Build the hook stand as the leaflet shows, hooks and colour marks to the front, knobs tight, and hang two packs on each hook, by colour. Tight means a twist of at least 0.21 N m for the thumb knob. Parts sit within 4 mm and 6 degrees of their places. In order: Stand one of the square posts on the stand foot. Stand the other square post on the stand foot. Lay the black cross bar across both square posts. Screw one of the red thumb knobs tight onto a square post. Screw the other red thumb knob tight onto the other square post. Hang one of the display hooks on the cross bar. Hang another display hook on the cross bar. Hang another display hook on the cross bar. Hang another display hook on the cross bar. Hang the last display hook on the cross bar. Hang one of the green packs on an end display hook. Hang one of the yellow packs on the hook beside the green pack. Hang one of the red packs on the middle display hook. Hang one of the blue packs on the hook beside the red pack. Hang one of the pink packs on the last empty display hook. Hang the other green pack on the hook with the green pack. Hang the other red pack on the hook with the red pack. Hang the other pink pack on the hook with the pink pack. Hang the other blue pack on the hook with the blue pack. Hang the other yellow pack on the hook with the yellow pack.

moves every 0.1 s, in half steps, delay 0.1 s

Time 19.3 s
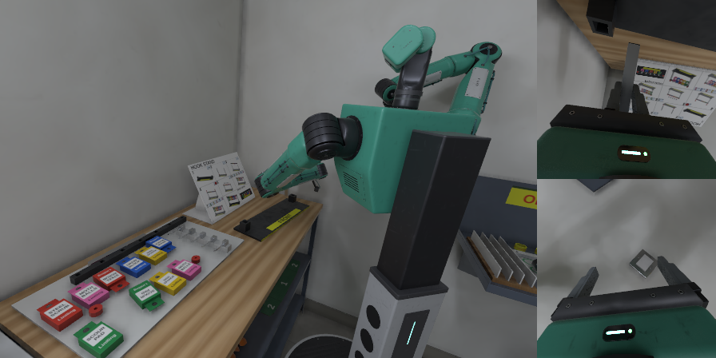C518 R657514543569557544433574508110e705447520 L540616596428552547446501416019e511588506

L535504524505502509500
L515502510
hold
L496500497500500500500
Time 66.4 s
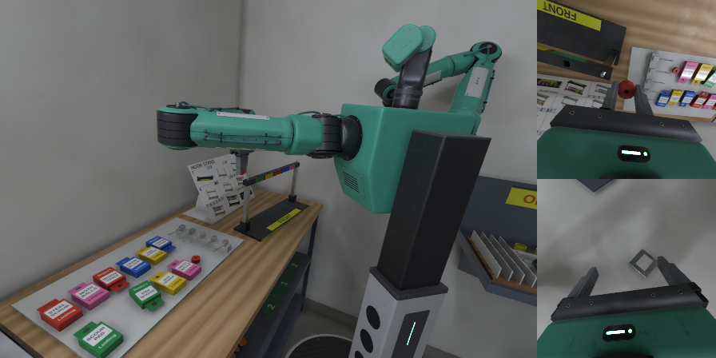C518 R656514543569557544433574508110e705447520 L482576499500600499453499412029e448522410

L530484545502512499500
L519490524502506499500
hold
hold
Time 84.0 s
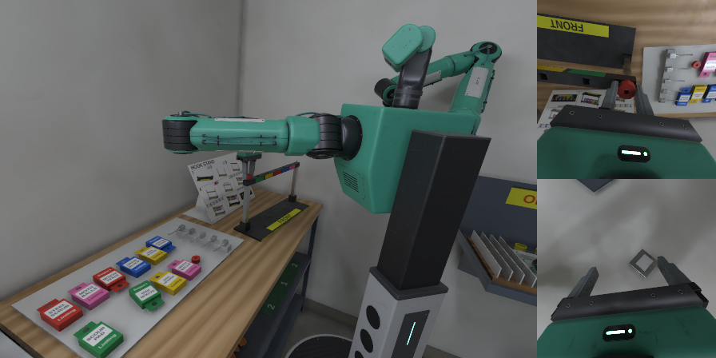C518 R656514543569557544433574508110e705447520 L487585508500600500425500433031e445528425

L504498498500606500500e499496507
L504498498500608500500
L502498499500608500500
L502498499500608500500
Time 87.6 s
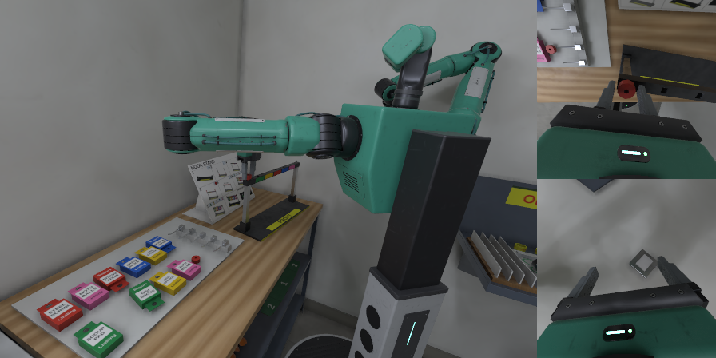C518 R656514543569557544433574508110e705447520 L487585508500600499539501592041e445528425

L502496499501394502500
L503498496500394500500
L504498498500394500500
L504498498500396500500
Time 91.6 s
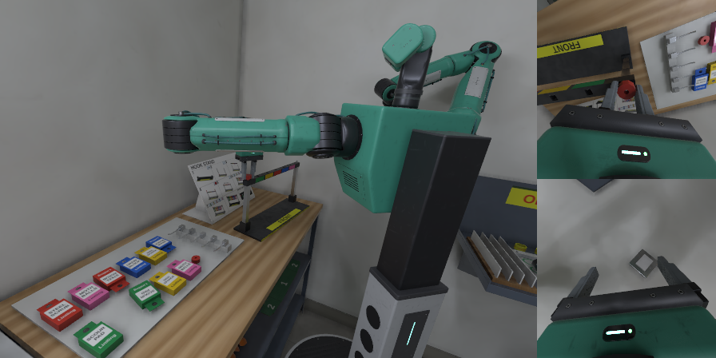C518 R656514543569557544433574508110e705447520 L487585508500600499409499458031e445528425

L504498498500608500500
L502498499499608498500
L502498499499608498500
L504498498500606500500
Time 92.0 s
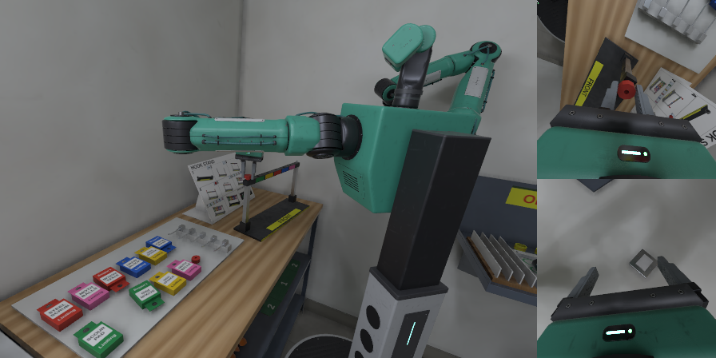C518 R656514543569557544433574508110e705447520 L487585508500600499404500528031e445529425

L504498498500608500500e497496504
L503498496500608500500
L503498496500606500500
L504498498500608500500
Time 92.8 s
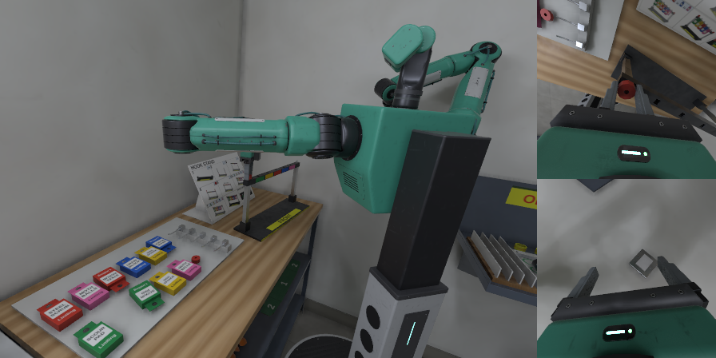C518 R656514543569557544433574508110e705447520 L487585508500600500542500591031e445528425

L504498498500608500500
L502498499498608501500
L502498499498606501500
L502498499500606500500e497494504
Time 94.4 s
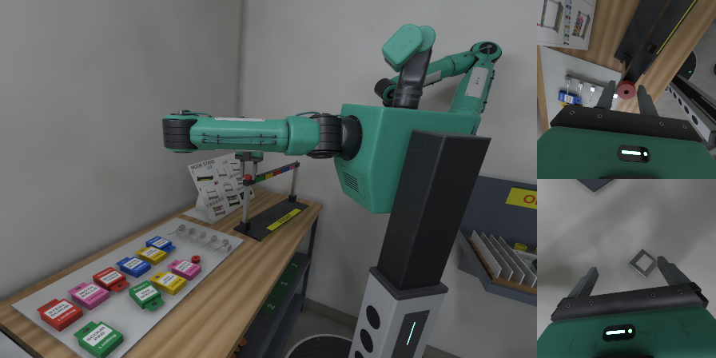C518 R656514543569557544433574508110e705447520 L487585508500600499598500481041e445528425

L502498499500394500500
L502498499500390500500
L504498498500388500500
L504498498500390500500
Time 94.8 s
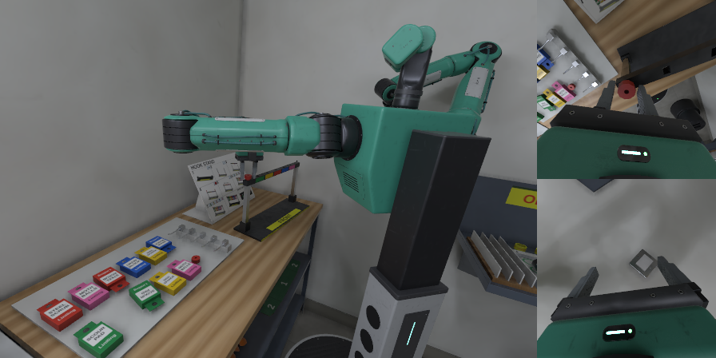C518 R656514543569557544433574508110e705447520 L487585508500600499588500548041e445528425

L502498499500390500500
L502498499500390500500
L504498498501390502500
L503498496501390502500
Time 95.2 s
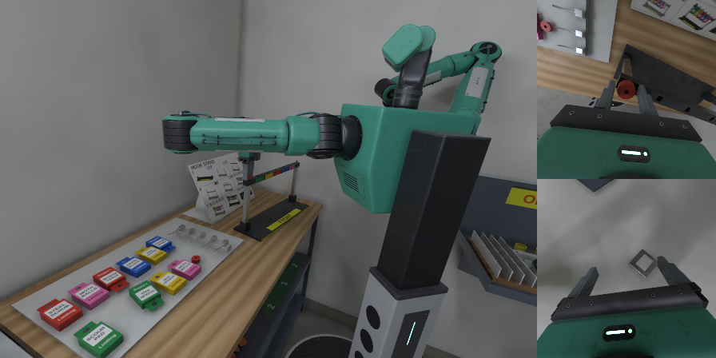C518 R656514543569557544433574508110e705447520 L487585508500600499524500597041e445528425

L504498498500390500500
L502498499500392500500e498496505
L502498499500392500500
L502496499500390500500
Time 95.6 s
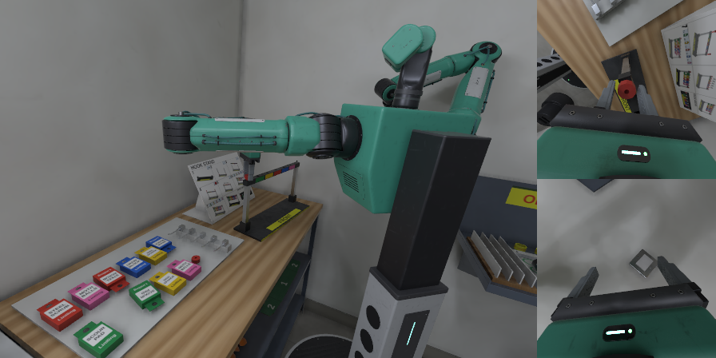C518 R656514543569557544433574508110e705447520 L487586508500600500445500584041e445528425

L503498496500390500500
L504498498500390500500
L504498498500390500500
L504498498500390500500
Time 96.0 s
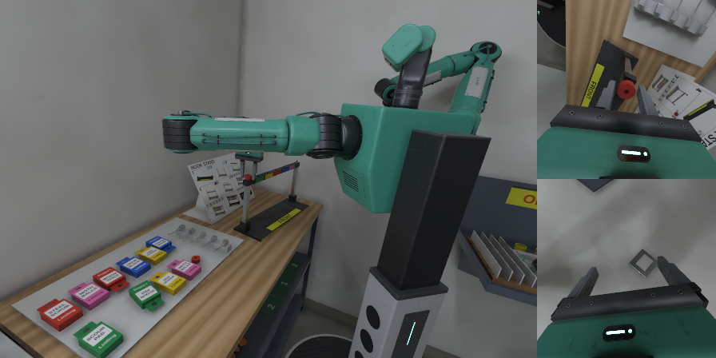C518 R656514543569557544433574508110e705447520 L487585508500600500401500517041e445528425

L502498499500392500500
L502498499500392500500
L504498498500390500500
L504498498500390500500
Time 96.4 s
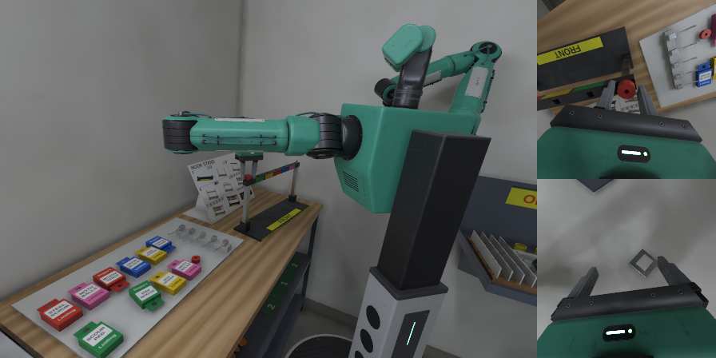C518 R656514543569557544433574508110e705447520 L487585508500600499421500439041e445529425

L504498498500392500500
L502498499501396502500e496494502
L502498499501428502500
L502496499500464500500
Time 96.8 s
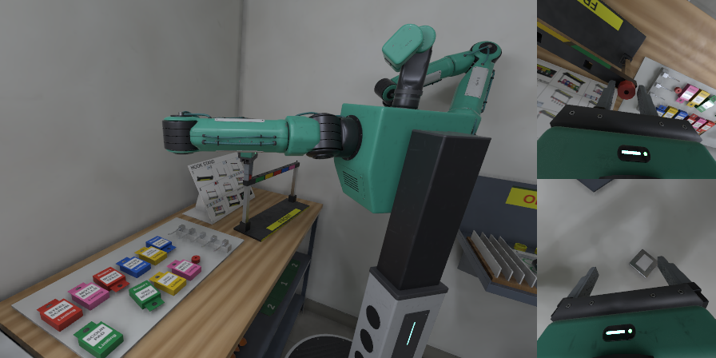C518 R656514543569557544433574508110e705447520 L487586509500600499497499400041e445528426

L503498496500486500500
hold
hold
L504498498500502500460
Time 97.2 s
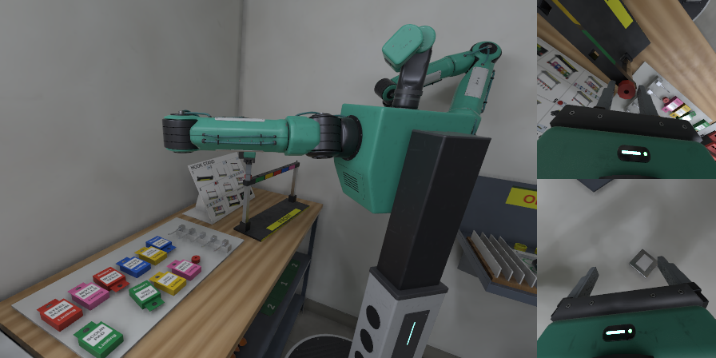C518 R656514543569557544433574508110e705447520 L487585508500600499507499400041e445528425

hold
hold
hold
L502498499500506500500
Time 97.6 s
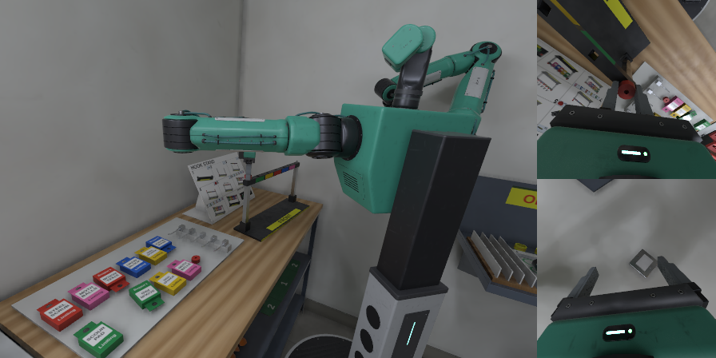C518 R656514543569557544433574508110e705447520 L487585508500600499506499400029e445528425

L502498499500544500500
L504498498500586500500
L504498498500604500500
L504498498500606500500
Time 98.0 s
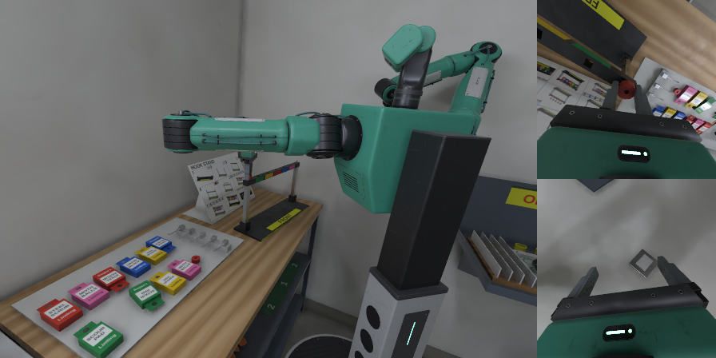C518 R656514543569557544433574508110e705447520 L487586508500600499464499407029e445528425

L502498499500606500500
L502498499500608500500
L504498498500608500500
L504498498500606500500
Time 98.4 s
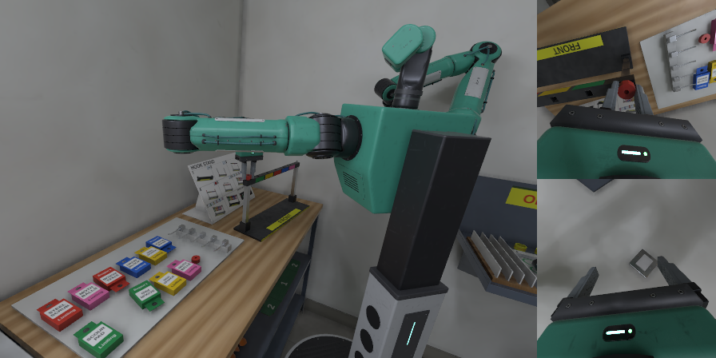C518 R656514543569557544433574508110e705447520 L487586508500600499408500461029e445528425

L504498498500606500500
L504498498500608500500
L504498498500608500500
L502498499500606500500
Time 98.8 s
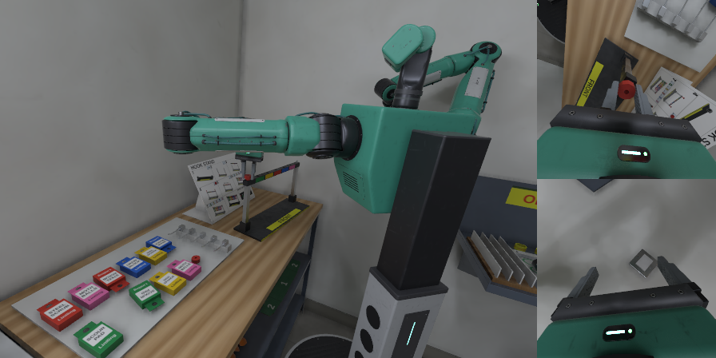C518 R656514543569557544433574508110e705447520 L487586508500600500405500530029e445528425

L502498499500608500500
L504498498500606500500e498494505
L504498498500608500500
L504498498500608500500
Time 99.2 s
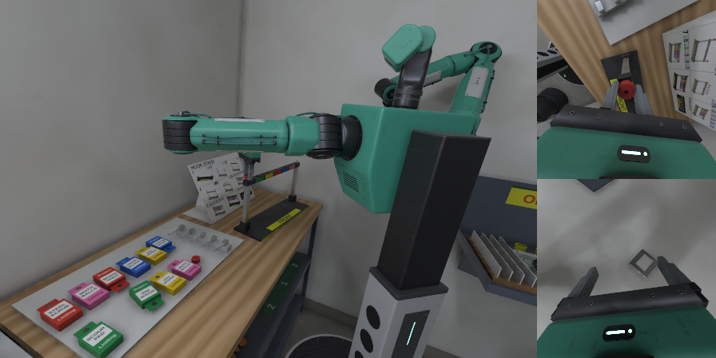C518 R656514543569557544433574508110e705447520 L487586508500600500456500590029e445528425

L504498498500606500500
L504498498500602500500
L504498498500578500500
L504498498500554500500
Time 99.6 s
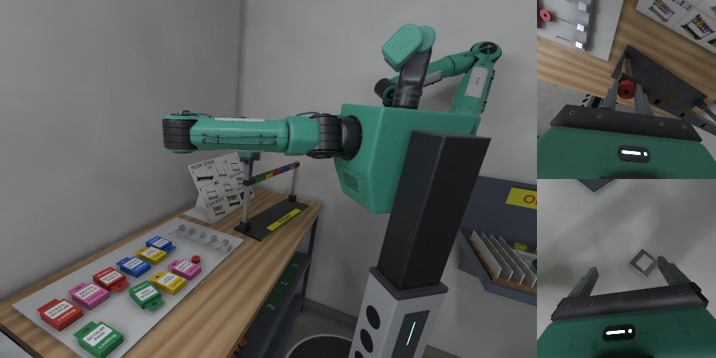C518 R656514543569557544433574508110e705447520 L487586508500600500532500595029e445528425

L502498499500540500500
L502498499498538501500
L504498498498538501500
L504498498500538500500
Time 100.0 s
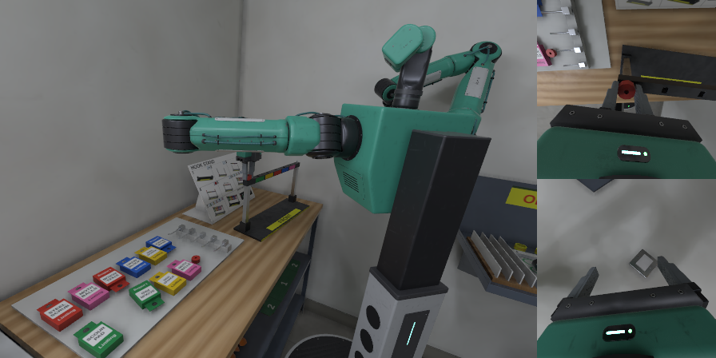C518 R656514543569557544433574508110e705447520 L487586508500600499566500575029e445528425

L504498498500528500500
L504498498500520500500
L504498498500496500500
hold
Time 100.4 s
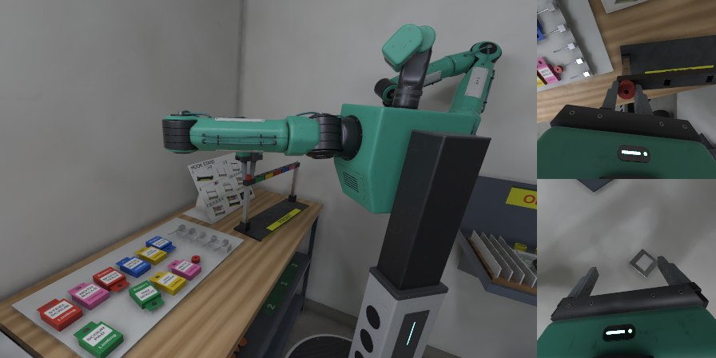C518 R656514543569557544433574508110e705447520 L487586508500600499577500564029e445528425

hold
hold
hold
L502498499500498500514
hold
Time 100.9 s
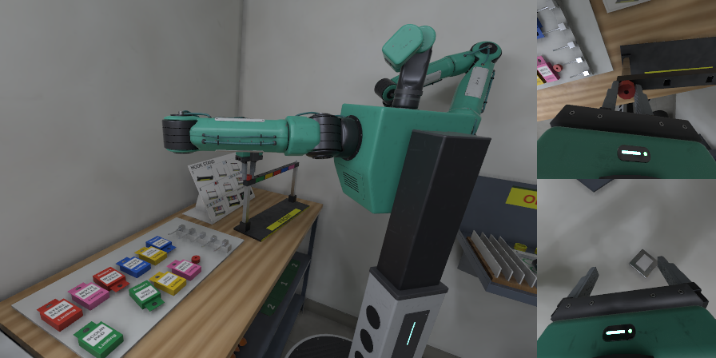C518 R656514543569557544433574508110e705447520 L487586508500600499575500566032e445528425

hold
hold
L504492498
L504476498
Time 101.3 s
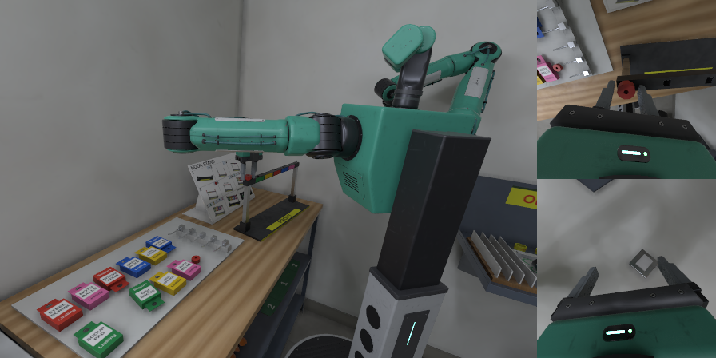C518 R656514543569557544433574508110e705447520 L487585508500600499575500567043e445528425

L501460497500498500500
L498448492500494500500
L491448482500486500500
L474462464500468500500
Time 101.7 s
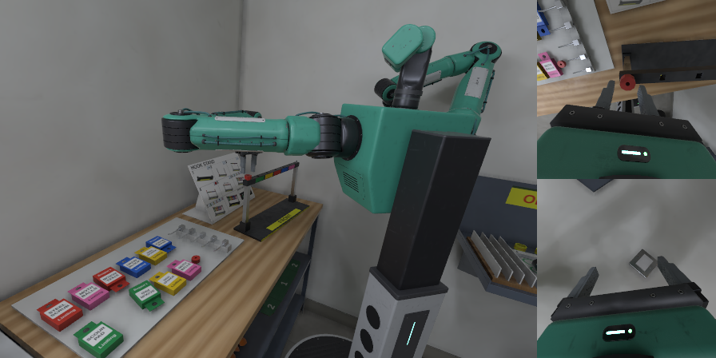C518 R656514543569557544433574508110e705447520 L485576507500600499571500571043e445526423

L461482443500452500500
L453508428500444500500
L447530421498442501500
L450548422498446501500
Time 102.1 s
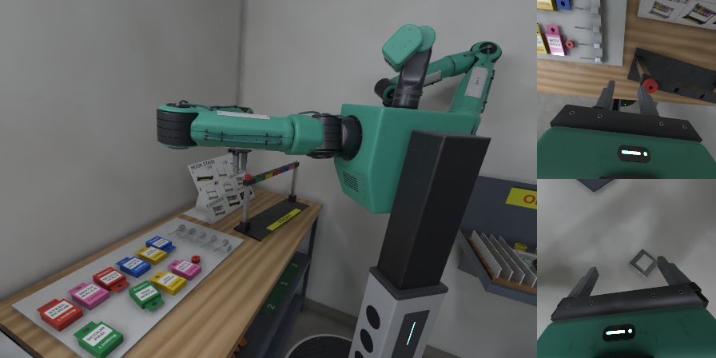C518 R656514543569557544433574508110e705447520 L475577493501600499538500592043e450519403

L455558427500452500500e535464421
L460566433500458500500e532472431
L461570435501462502500
L464572435499464503500
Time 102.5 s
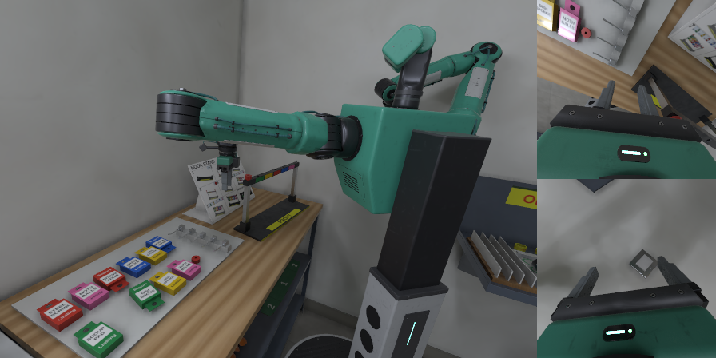C518 R656514543569557544433574508110e705447520 L466591477501600500506500600043e458511388

L467576436498466501500
L468578440500468500500
L469578442500468500500e509492486
L469578442501470502500
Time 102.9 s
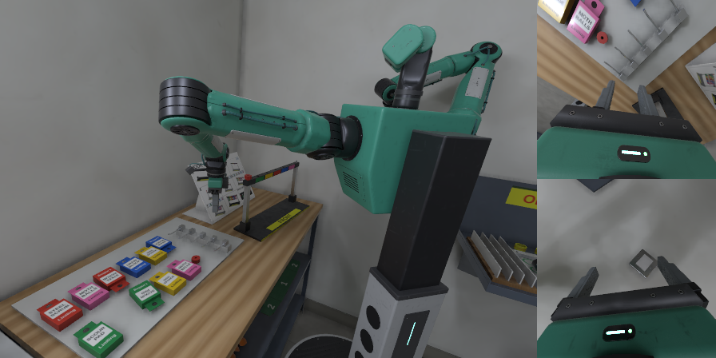C518 R656514543569557544433574508110e705447520 L460607465501600499483501599043e461507384

L470580443501472502500
L474582441500472500500
L475580443500474500500
L477576447498476501500e489512513
